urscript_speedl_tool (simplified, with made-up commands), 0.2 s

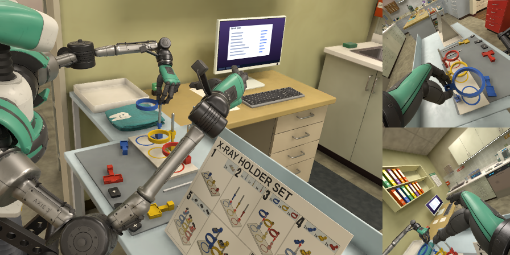R 84 323 924, -32 16 93, 89 -28 36, 96, tips 15 -12 123, 21 106 124, 4 106 125, -13 107 122, -28 104 102. L -75 602 1416, -22 96 -17, -58 1 81, 14, tips 15 -31 125, 24 -60 126, 6 -61 125, -10 -43 56, -22 -42 51. Base. Camera 1614, 3 45 89, 100 -8 0

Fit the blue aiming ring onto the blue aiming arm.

right: speedl(in_tool([0.000, 0.000, 0.000, 0.00, 0.00, 0.00]), a=5)
right: rq_move(0)
right: set_thumb([0.000, 0.000, 0.000])
right: set_index([0.000, 0.000, 0.000])
right: set_middle([0.000, 0.000, 0.000])
right: set_ring([0.000, 0.000, 0.000])
right: set_little([0.000, 0.000, 0.000])
left: speedl(in_tool([-0.010, 0.000, 0.056, 0.00, 0.00, 0.00]), a=5)
left: rq_move(254)
left: set_thumb([0.000, 0.000, 0.000])
left: set_index([0.000, 0.000, 0.000])
left: set_middle([0.000, 0.000, 0.000])
left: set_ring([0.000, 0.000, 0.000])
left: set_little([0.000, 0.000, 0.000])
set_base([0.000, 0.000, 0.00])
